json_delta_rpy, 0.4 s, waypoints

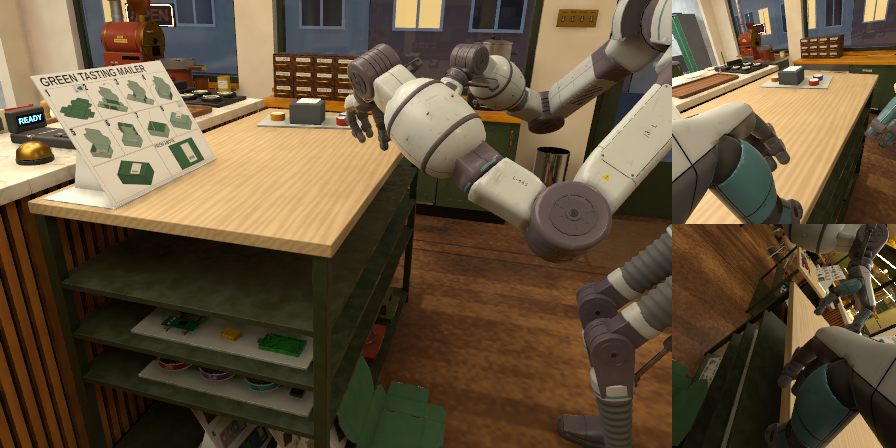R 613 -101 927, 34 -2 -94, 24 97 7, 49, tips 21 23 153, 30 92 154, 5 93 154. L 717 141 974, -18 -42 -89, -75 64 -15, 49, tips 21 -23 153, 30 -92 154, 6 -93 154. Base. Camera 469 1294 1240, 26 -88 -39, -96 -29 1

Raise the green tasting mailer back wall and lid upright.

{"right": {"position": {"x": -33.0, "y": -94.9, "z": 21.9}, "rotation": {"roll": 1.3, "pitch": 19.0, "yaw": -5.2}, "grip": 0.42, "thumb": {"thumb_x": 0.1, "thumb_y": -0.3, "thumb_z": 0.0}, "index": {"index_x": 0.0, "index_y": 0.3, "index_z": 0.0}, "middle": {"middle_x": -0.2, "middle_y": 0.3, "middle_z": 0.1}}, "left": {"position": {"x": -97.1, "y": 69.0, "z": 1.8}, "rotation": {"roll": 16.3, "pitch": -8.3, "yaw": -19.6}, "thumb": {"thumb_x": -0.1, "thumb_y": 0.0, "thumb_z": 0.0}, "index": {"index_x": 0.0, "index_y": -1.0, "index_z": 0.0}, "middle": {"middle_x": 0.0, "middle_y": 0.7, "middle_z": 0.0}}, "base": {"forward": -0.1, "left": 0.0, "turn_left": 0.0}}
